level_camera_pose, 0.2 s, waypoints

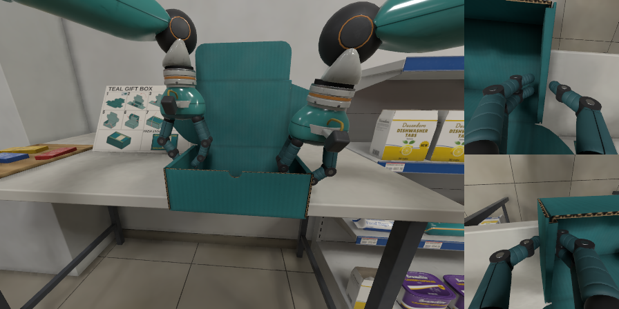R 129 153 297, -10 98 16, -99 -12 7, 3, tips 0 -8 143, 12 12 146, -12 12 146. L -99 123 358, 0 100 1, -100 0 7, 23, tips 0 21 145, 12 -19 147, -12 -19 147. Base. Head 5 18. Camera 192, 0 30 95, 100 0 0
R532538324490598516401488507003t500500500i500500500m500500500 L475531340500600501400500507023t500500500i500500500m500500500 B500500500 E500500

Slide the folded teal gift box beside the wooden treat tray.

R532538324490598516401488507000t500527483i500478488m500474486 L475537340501600500400501507008t500492500i500508500m500508500 B501500500
